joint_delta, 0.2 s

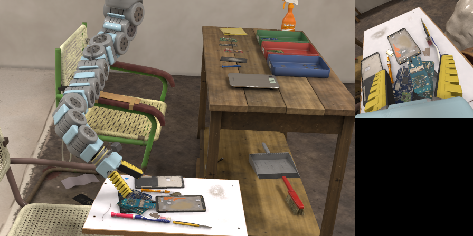R joints 29 23 -13 5 45 -29 94, 826 125 70, 15 79 -60, 98 -19 0, 92. Torso joints 6. Base. Camera 2273 261 962, -91 -1 -41, -3 100 4

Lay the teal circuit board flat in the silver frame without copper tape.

R486502503492506509487460 B500500500
